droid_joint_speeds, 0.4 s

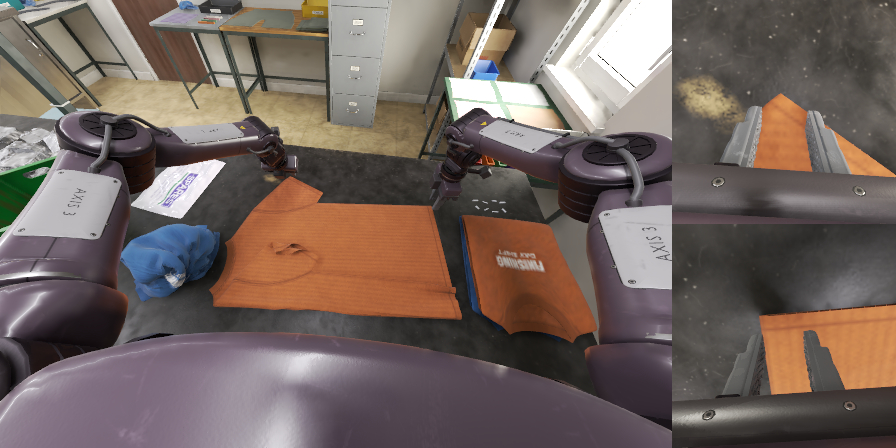R joints 92 21 -126 46 -64 25 27, 637 -275 55, 0 0 -100, -100 -6 0, 32. L joints 90 27 -123 60 -38 -4 -48, 723 248 56, 50 3 -87, 6 -100 0, 37. Torso joints 783. Base. Head 6 56. Camera 129 7 641, 55 6 -83, 10 -99 0

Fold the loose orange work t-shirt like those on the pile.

[-0.01, -0.01, 0.00, -0.01, 0.01, 0.00, 0.00, 0.71, -0.01, 0.00, 0.00, -0.01, 0.01, 0.00, 0.00, 0.67, 0.000, 0.000, 0.000, 0.000, 0.00, 0.00]
